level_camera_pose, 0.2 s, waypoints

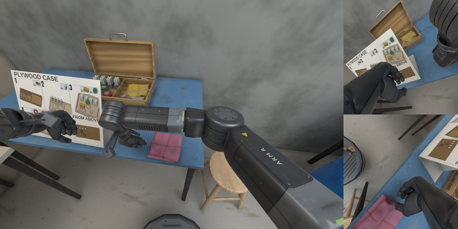R -127 507 307, 63 76 15, -78 60 20, 15, tips 15 32 124, 21 61 125, 4 62 125, -13 62 122, -28 64 109. L -340 382 263, 0 100 0, 8 0 -100, 16, tips 15 -31 124, 21 -62 125, 4 -63 125, -13 -63 121, -28 -65 109. Base. Head 0 42. Camera 560, 0 72 69, 100 0 0
R468627327563576515422560520015t500500500i500500500m500500500r500500500l500500500 L415595316500600500508500400016t500500500i500500500m500500500r500500500l500500500 B500500500 E500500

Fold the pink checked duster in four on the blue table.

R470624324555582516418550526035t500489500i500512500m500512500r500509500l501510500 L415596316500600500508500400016t500501501
